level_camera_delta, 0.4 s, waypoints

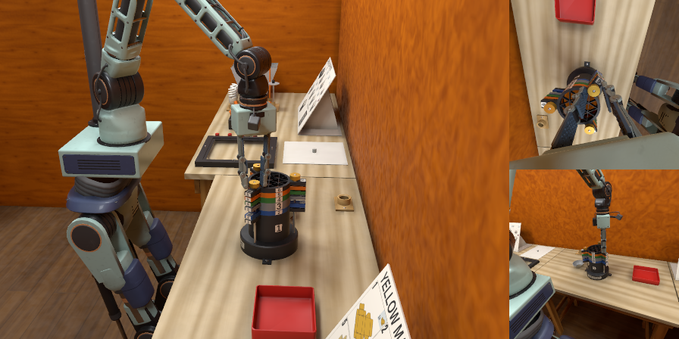R -5 496 1113, 0 100 0, -96 0 -28, 34. Base. Camera 718, 0 39 92, 100 1 0

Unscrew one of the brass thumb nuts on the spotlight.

R500499500500605500500 B500500500
